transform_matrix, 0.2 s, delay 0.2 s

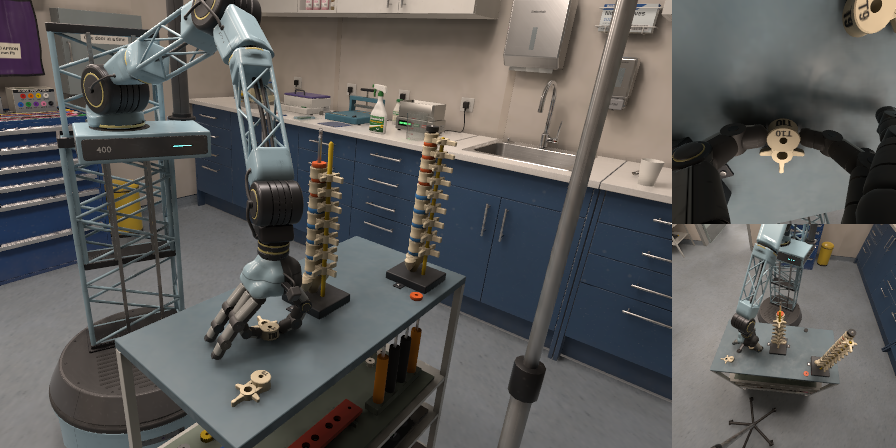R 805 161 12, 0 -4 -100, -2 -100 4, 34, tips 0 -30 158, 30 114 165, 0 27 160, -30 111 168. Camera 1521 -140 557, -79 49 -36, 50 86 6
matrix: 1.000 -0.018 0.000 0.805 -0.018 -0.999 -0.036 0.161 0.001 0.036 -0.999 0.012; gripper: 0.034; thumb: 0.000 -0.030 0.158; index: 0.030 0.114 0.165; middle: 0.000 0.027 0.160; ring: -0.030 0.111 0.168

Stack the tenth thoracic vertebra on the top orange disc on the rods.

matrix: 1.000 -0.018 0.000 0.804 -0.018 -0.999 -0.036 0.161 0.001 0.036 -0.999 0.045; gripper: 0.019; thumb: 0.000 -0.027 0.156; index: 0.030 0.100 0.172; middle: 0.000 0.020 0.158; ring: -0.030 0.099 0.175
